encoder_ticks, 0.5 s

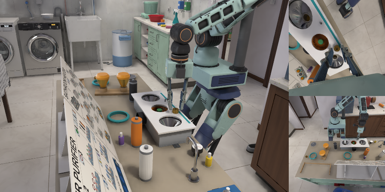R joints -98 51 -73 111 56 64 106, 347 318 930, 0 0 -100, -96 28 0, 31. Torso joints 353. Base. Camera 753 1117 1361, -29 -86 -41, -95 31 2
936,2632,1212,3315,2687,2780,3259,31,353,0,0,2048

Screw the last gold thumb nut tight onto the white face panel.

957,2516,1143,3338,2559,2796,3038,36,352,0,0,2048
